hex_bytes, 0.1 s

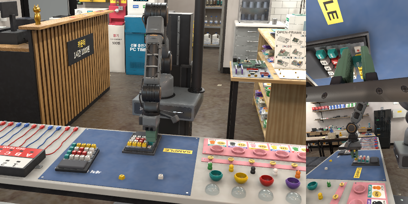R -3 583 1306, 0 100 0, -19 0 -98, 17. Base. Camera 651, 0 31 95, 100 0 0

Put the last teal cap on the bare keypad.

7FF801840800800800DAE800800800
